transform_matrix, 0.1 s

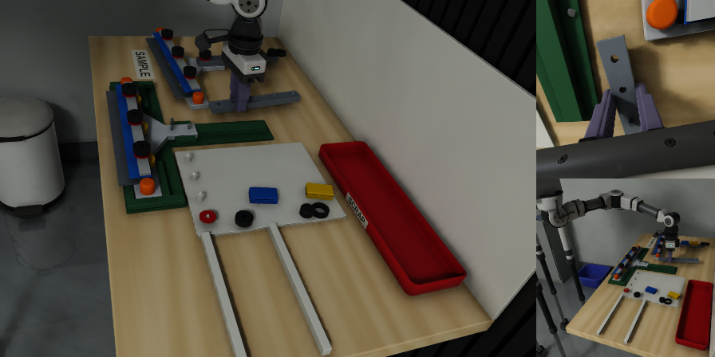R 773 224 24, 0 -1 -100, -18 98 -1, 25. Base. Camera 512 -601 536, 31 71 -64, 95 -29 15
matrix: -0.983 -0.182 0.002 0.773 -0.182 0.983 -0.007 0.224 -0.001 -0.007 -1.000 0.024; gripper: 0.025
base: 0.000 0.000 0.000

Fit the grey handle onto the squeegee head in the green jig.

matrix: -0.986 -0.165 0.003 0.762 -0.165 0.986 -0.016 0.219 -0.001 -0.016 -1.000 0.065; gripper: 0.015
